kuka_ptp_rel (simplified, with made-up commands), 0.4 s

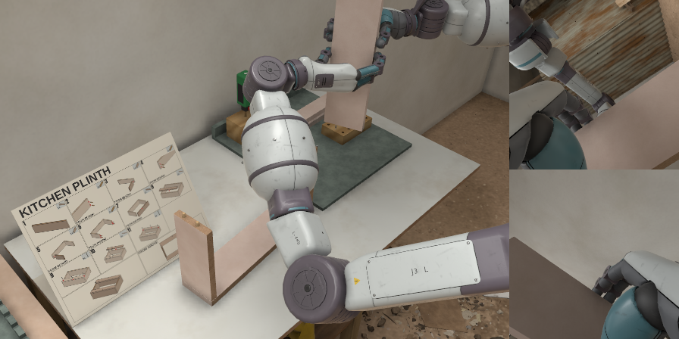R joints 48 76 -40 118 162 -21 7, 603 -211 516, -7 100 -1, 100 7 0, 97, tips 20 -3 154, 32 115 155, 8 115 154. L joints 63 15 -42 91 129 -77 -152, 598 -192 468, 9 -100 0, 100 9 2, 93, tips 22 -1 153, 30 -114 155, 6 -115 155. Torso joints 546. Base. Camera 189 902 1078, 40 -66 -63, -85 -52 0

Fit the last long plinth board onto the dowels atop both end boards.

R: PTP_REL {A1 -2.56, A2 -0.54, A3 3.45, A4 -0.16, A5 -2.65, A6 -0.69, A7 2.46}
R: GRIP(103.8)
R: SET_thumb({thumb_x 0.0, thumb_y -6.0, thumb_z 0.1})
R: SET_index({index_x 0.0, index_y 6.0, index_z 0.0})
R: SET_middle({middle_x -0.2, middle_y 6.8, middle_z 0.1})
L: PTP_REL {A1 0.18, A2 0.00, A3 0.03, A4 0.10, A5 -0.02, A6 0.04, A7 0.11}
L: GRIP(78.0)
L: SET_thumb({thumb_x -0.3, thumb_y -0.4, thumb_z -1.1})
SET_torso({t1 -0.8})
